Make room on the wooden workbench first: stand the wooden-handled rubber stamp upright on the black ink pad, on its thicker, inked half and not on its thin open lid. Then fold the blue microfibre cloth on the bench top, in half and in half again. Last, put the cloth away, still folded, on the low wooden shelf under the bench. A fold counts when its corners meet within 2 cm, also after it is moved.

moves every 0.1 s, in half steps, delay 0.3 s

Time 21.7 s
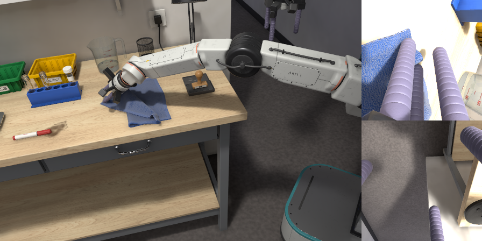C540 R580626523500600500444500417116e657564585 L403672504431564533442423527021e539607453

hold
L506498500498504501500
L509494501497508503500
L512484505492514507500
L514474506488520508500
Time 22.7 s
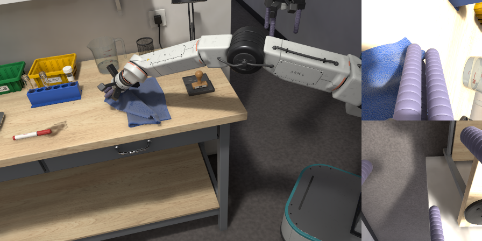C540 R580626523500600500444500417116e657564585 L407668505432563538454423545008e539601448

L528474523485528511500
L528476525485528511500e503494495
L531478526485530511500
L533482527485530511500
L536484529485528513500
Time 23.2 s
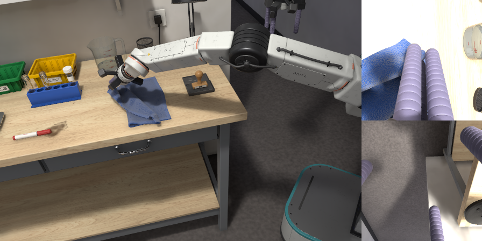C540 R580626523500600500444500417116e657564585 L413661510437562547478428565008e539596440

L537488531483528513500
L537492531483528512500
L535494531485530511500
L534498529485530511500
L533500526486526510500
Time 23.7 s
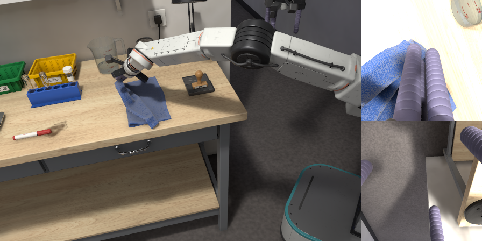C540 R580626523500600500444500417116e657564585 L421657518444563554506438578008e541592437

L530500524488522508500e496514499
L522498518492516507500e493518498
L514500510495510504500e494518500
L509498503
L504496501500502500500
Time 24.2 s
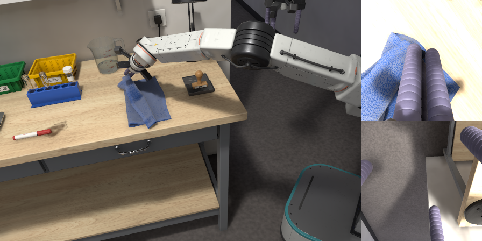C540 R580626523500600500444500417116e657564585 L429658526451565558530451582008e540592436

hold
L504498501
L504498501498500501500
L506498500497502503500
L509500501497506503500
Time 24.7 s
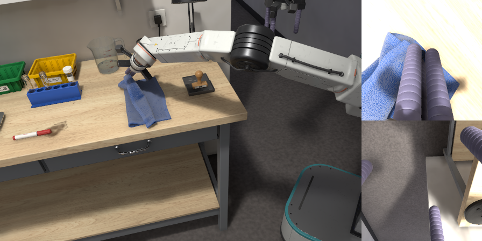C540 R580626523500600500444500417116e657564585 L430658526453566559534452581008e540594435

L511504503494514506500e490524495
L512508507490520507500e487536491
L514510506486524510500e486538494
L517510507486526510500e489536497
L519510507486526510500e489536499
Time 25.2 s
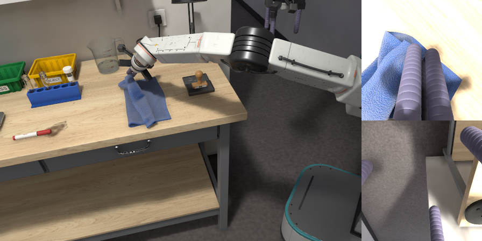C540 R580626523500600500444500417116e657564585 L431659527455567559541457580008e539594434

L519512509485526511500e488540502
L517510507486524510500e487548498
L514508506490522507500e489552497
L514508506490518507500e489556499
L517514509490516509500e488556502
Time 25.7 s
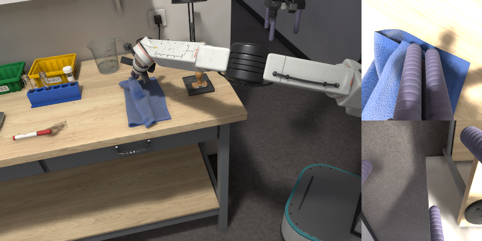C540 R580626523500600500444500417116e657564585 L435663529462571560564473572008e536603431

L521520513492516507500e490560507
L517518514495512504500e495544512
L514516512497506503515e498522513
L511504522e501508523
L505492532500500500532e502506541
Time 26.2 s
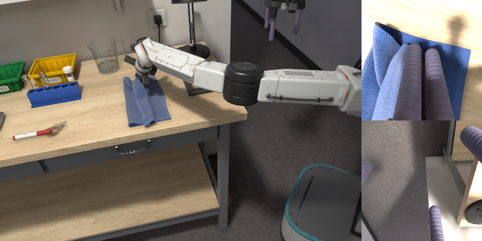C540 R580626523500600500444500417116e657564585 L438668531468574559576484563008e534616429

L501484529
L502486520
L503480510
L503470503
L502454493503496497500
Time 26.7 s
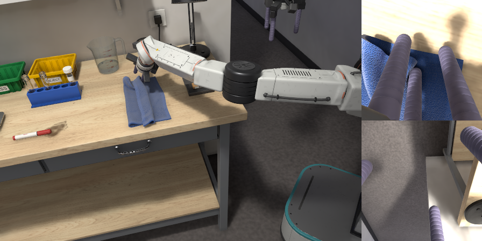C540 R580626523500600500444500417116e657564585 L439668538468575559577485562040e534619434

L504442484506488492500
L504452474509482487500
L504476465511478482497
L503492461513474479500
L501494462513474479500
